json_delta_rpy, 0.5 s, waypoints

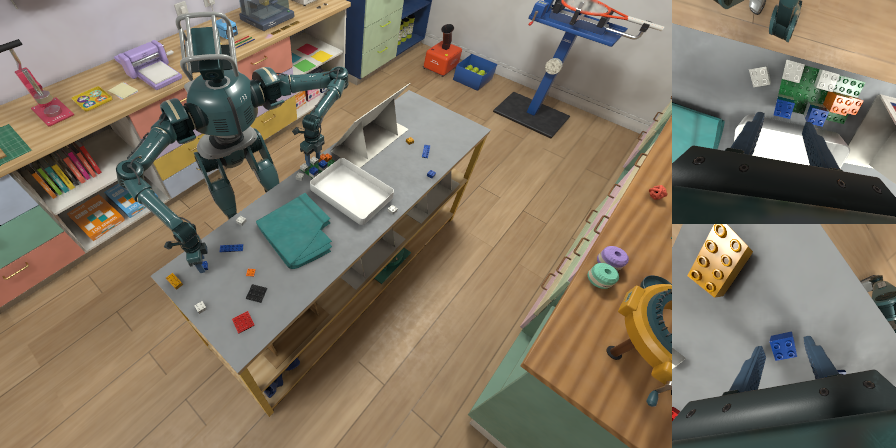R 531 -398 829, 1 1 -100, -94 35 -1, 54. L 353 248 908, 0 -1 -100, -23 97 0, 54. Base. Camera 1468 -410 2114, -49 35 -80, 57 82 1

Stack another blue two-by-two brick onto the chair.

{"right": {"position": {"x": 0.0, "y": 0.0, "z": -8.0}, "rotation": {"roll": -0.2, "pitch": 0.0, "yaw": 0.2}}, "left": {"position": {"x": -0.1, "y": 0.2, "z": -0.8}, "rotation": {"roll": 0.0, "pitch": 0.1, "yaw": 0.0}, "grip": 0.50}, "base": {"forward": 0.0, "left": -0.1, "turn_left": 0.0}}
